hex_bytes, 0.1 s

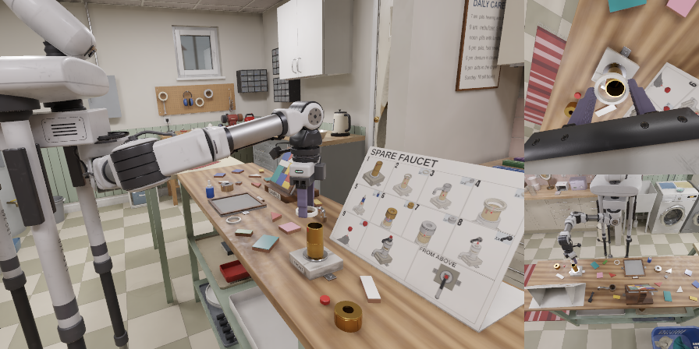R 93 281 695, -1 100 -1, 39 1 92, 52. Base. Camera 439, -1 26 96, 100 6 0

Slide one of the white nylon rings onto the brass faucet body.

7EE80181F8008008009DA800800800
